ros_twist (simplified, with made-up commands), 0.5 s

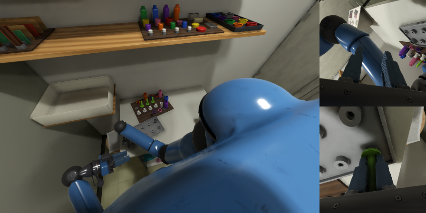R 525 -64 844, 28 -9 -96, 33 94 1, 16. L 306 11 1022, -17 -92 -36, 87 3 -50, 36. Base. Head -38 52. Camera 81 -45 1639, 48 -38 -79, -62 -78 0

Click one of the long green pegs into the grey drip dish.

right_twist: {linear: {x: 0.009, y: 0.005, z: 0.022}, angular: {x: 0.01, y: -0.03, z: 0.00}}
right_gripper: {position: 0.000}
left_twist: {linear: {x: 0.000, y: 0.000, z: -0.001}, angular: {x: 0.00, y: 0.00, z: 0.00}}
left_gripper: {position: 0.036}
cmd_vel: {linear: {x: 0.001, y: 0.000}, angular: {z: 0.000}}
head: {pan: 0.00, tilt: 0.00}
